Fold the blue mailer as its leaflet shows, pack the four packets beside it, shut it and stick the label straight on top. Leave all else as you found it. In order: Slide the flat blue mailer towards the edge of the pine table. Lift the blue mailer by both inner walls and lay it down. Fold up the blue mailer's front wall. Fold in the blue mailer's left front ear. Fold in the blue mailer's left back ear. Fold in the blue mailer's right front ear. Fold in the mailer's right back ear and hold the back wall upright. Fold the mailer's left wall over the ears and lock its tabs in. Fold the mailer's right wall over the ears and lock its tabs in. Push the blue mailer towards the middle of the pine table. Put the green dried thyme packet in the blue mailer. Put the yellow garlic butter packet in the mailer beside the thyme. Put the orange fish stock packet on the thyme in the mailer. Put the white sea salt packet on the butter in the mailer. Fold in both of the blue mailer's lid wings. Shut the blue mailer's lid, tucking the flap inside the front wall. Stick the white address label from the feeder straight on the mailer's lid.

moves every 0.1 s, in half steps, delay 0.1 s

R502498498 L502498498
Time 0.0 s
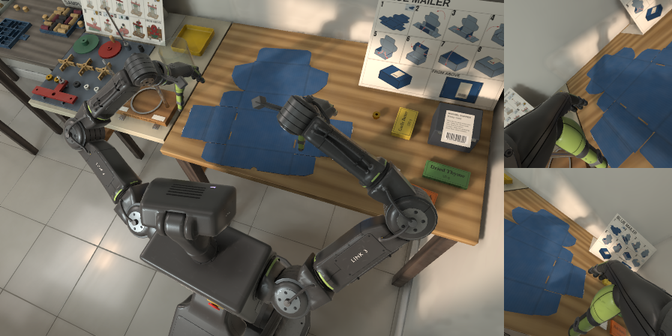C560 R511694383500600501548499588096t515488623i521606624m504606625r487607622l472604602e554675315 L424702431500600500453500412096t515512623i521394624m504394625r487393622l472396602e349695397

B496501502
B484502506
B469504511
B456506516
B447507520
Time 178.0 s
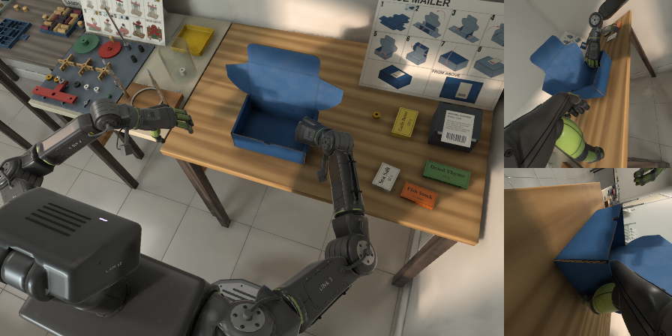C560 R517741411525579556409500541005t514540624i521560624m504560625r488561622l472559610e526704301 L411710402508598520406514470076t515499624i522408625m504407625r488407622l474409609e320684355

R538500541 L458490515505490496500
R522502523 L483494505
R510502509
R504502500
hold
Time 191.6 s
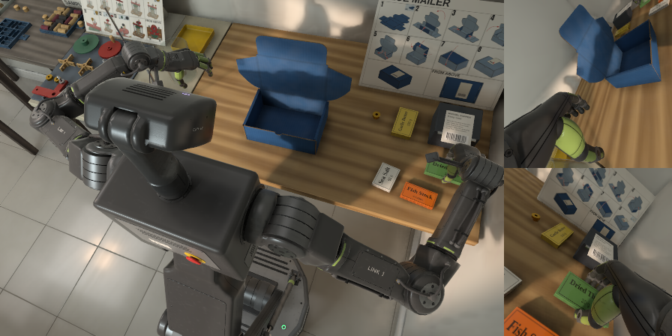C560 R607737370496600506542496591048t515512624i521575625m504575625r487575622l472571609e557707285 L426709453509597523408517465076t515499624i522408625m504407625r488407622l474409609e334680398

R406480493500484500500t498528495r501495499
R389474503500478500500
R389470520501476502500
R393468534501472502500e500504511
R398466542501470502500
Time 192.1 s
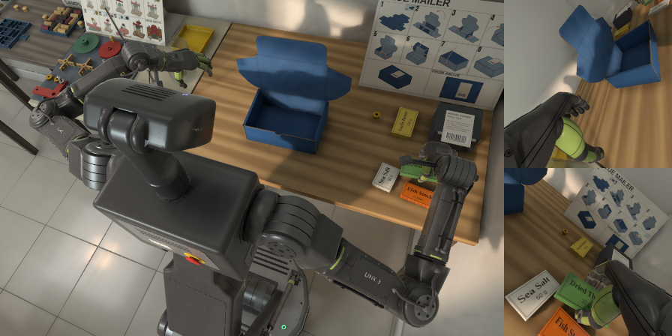C560 R585732371495600506528496596048t514512624i521575625m504575625r488575622l472571609e554709279 L426709453510597523408517465076t515499624i522408625m504407625r488407622l474409609e334680398

R401464548501468502500
R401464549500466500500
R401464549501462502500
R401464549501458502500
R402466551501456502500e514504581
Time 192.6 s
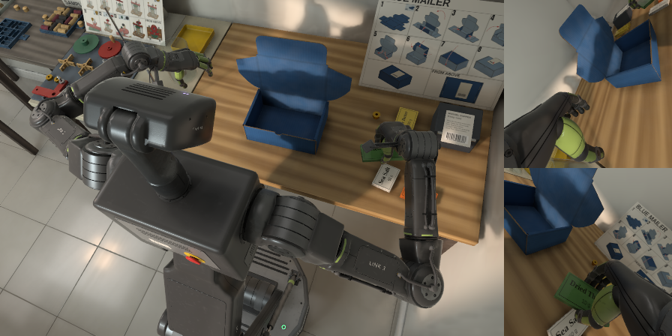C560 R559724384493600503498496600048t514511624i521575625m504575625r488575622l472571609e558707289 L426709453509597523408517465076t515499624i522408625m504407625r488407622l474409609e334680398

R400470552501454502500e504512594
R399476555501450502500e494514602
R399482555503448501500e485512606
R402488556503446501500e476510609
R403492558501444502500t501529495i500486497m501492498r500495499e469506613
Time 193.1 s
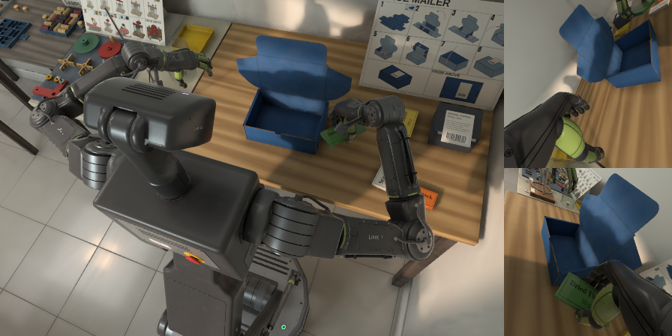C560 R532717398492600500455497589048t514511624i521575625m504575625r488575622l472571609e559709314 L426709453509597523408517465076t515499624i522408625m504407625r488407622l474409609e334680398

R408494560501444502500e460500612
R414500559503444501500
R426508557502448499500
R438522549502456499500
R462550529503474501500
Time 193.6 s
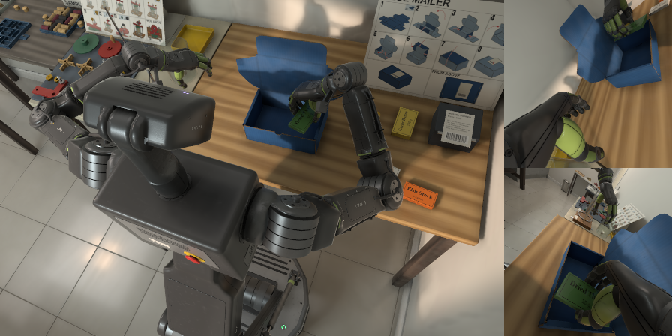C560 R508718415493600496416497554048t514511624i521575625m505575625r487575622l472571609e548708343 L426709453510597523408517465076t515499624i522408625m504407625r488407622l474409609e334680398

R489576509
R504588498
R506584498
R504564498500500500500
R501538497
